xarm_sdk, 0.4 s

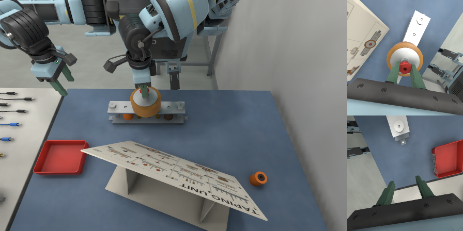R 390 -328 185, -1 0 -100, 99 -13 -1, 56. L 431 -58 189, 0 0 -100, -99 -10 0, 28. Base. Camera 837 -9 652, -53 8 -84, 9 100 4
right.set_servo_cartesian([390.1, -327.5, 184.8, -179.7, 0.1, 82.8])
right.set_gripper_position(430)
left.set_servo_cartesian([431.4, -57.6, 188.8, 179.8, 0.0, -84.3])
left.set_gripper_position(216)
base.move(0.0, 0.0, 0.0)

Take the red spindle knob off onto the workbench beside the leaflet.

right.set_servo_cartesian([390.2, -327.3, 184.9, -179.7, 0.1, 82.8])
left.set_servo_cartesian([431.3, -57.5, 190.6, 179.8, 0.1, -84.0])
left.set_gripper_position(0)
base.move(0.0, 0.1, 0.0)
